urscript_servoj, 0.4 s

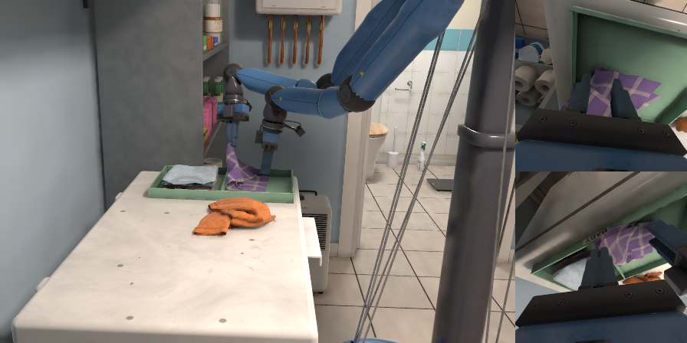R joints 17 26 75 20 -106 -84, 567 -287 105, 0 34 -94, -95 29 11, 3. L joints -51 34 52 -6 -82 52, 456 -213 46, 14 0 -99, 0 100 0, 34. Torso joints 787. Base. Camera 437 1347 502, 3 -96 -29, -100 -3 2
servoj([0.2951, 0.4493, 1.3161, 0.3488, -1.8578, -1.4683]) # right
rq_move(248) # right
servoj([-0.8921, 0.6015, 0.9111, -0.1073, -1.4269, 0.9031]) # left
rq_move(162) # left
set_torso([0.787])
set_base([0.000, 0.000, 0.0000])

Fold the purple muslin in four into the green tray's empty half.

servoj([0.2945, 0.4487, 1.3176, 0.3487, -1.8584, -1.4684]) # right
rq_move(255) # right
servoj([-0.9072, 0.6451, 0.7978, -0.1107, -1.3528, 0.9265]) # left
rq_move(182) # left
set_base([0.000, 0.000, 0.0001])
